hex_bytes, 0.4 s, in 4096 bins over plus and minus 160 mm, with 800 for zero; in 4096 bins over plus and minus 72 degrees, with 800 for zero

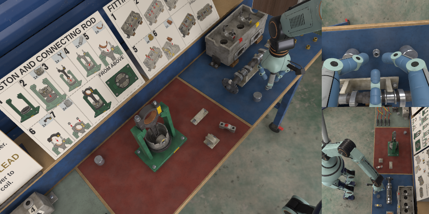R 276 810 605, 1 100 0, -98 1 -18, 27, tips 0 -22 147, 19 10 147, -19 11 147. Base. Camera 863, -14 83 54, 99 17 0

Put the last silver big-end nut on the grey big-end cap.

7F6803828800800800CFA800800800800800800800800800800800800
